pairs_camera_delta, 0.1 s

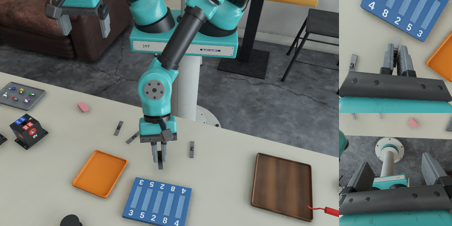R -216 -218 729, 1 69 72, -99 -8 9, 94. L -27 114 761, 5 96 29, -100 6 -5, 11. Camera 687, -1 -69 -72

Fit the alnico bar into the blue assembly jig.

R: position x=+0 y=+0 z=+0 | L: position x=-15 y=+36 z=-30 rotation rx=-0.1 ry=+5.0 rz=+5.2 grip=-11
